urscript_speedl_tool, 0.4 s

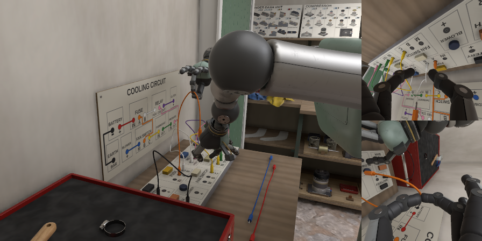R 41 191 954, -37 42 -83, -17 -91 -38, 0, tips 0 -9 129, 23 77 145, 0 5 132, -23 78 145. L 89 399 887, -15 83 53, -91 9 -40, 24, tips 0 21 145, 23 -102 129, 0 -21 146, -23 -102 129. Base. Camera 544, 0 29 96, 100 -1 0

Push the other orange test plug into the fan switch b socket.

speedl(in_tool([0.000, 0.000, -0.001, 0.00, 0.00, 0.00]), a=5) # right
rq_move(255) # right
set_thumb([0.000, 0.000, 0.000]) # right
set_index([0.000, 0.000, 0.000]) # right
set_middle([0.000, 0.000, 0.000]) # right
set_ring([0.000, 0.000, 0.000]) # right
speedl(in_tool([-0.057, -0.019, -0.024, -0.06, -0.02, -0.08]), a=5) # left
rq_move(206) # left
set_thumb([0.000, 0.000, 0.000]) # left
set_index([0.000, 0.000, 0.000]) # left
set_middle([0.000, 0.000, 0.000]) # left
set_ring([0.000, 0.000, 0.000]) # left
set_base([0.000, 0.000, 0.000])
